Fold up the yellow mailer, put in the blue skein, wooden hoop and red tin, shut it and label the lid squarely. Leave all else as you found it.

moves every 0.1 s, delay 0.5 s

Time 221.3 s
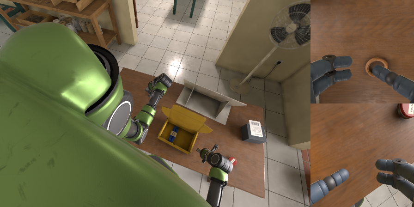C561 R587723279533594499569475432039t500471629i512527630m488528630e543651192 L501708388500600500411500546029t500524630i512477630m488477630e479652301

L499500503500503501500
L499501508500507501500
L498503516500515500500
L497505524500522500500
L496506529500528500500
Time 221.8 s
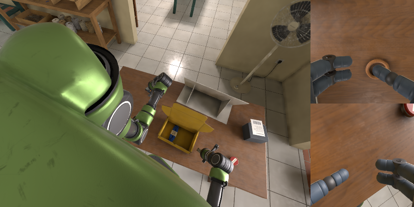C561 R587722279533594499569475432039t500471629i512527630m488528630e543650192 L501706388500600500411500546029t500524630i512477630m488477630e479651301

L496505531501529500500
L496504527501525500500
L497503521501519500500
L498502512501512500500
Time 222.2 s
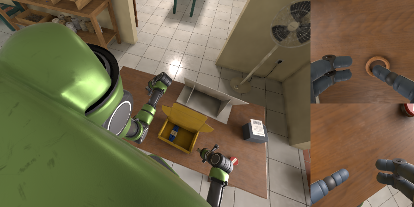C561 R587722279533594499569475432039t500471629i512527630m488528630e542650192 L501707392500600500418500557029t500524630i512477630m488477630e480650303

hold
hold
hold
hold
